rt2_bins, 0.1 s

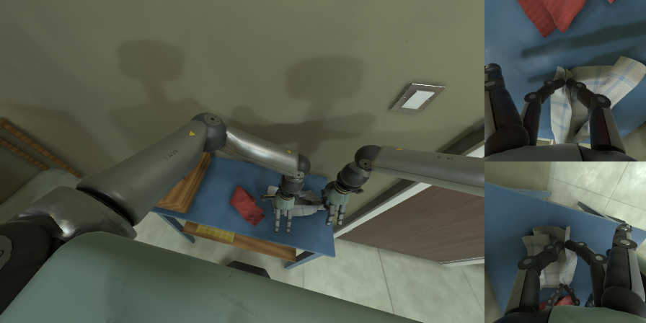R 493 -268 60, 0 0 -100, -94 -34 0, 0, tips 0 -10 145, 23 85 143, 0 7 146, -23 78 145. L 445 -80 23, 0 0 -100, 98 20 0, 0, tips 0 10 146, 23 -97 134, 0 -7 148, -23 -97 133. Base. Camera 129 15 728, 60 14 -79, 23 -97 0

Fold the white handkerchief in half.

0 128 128 128 128 128 128 255 128 128 128 128 128 128 128 128 128 128 128 128 128 128 136 128 128 128 255 128 128 128 128 130 129 128 128 128 128 130 129 128 128 128
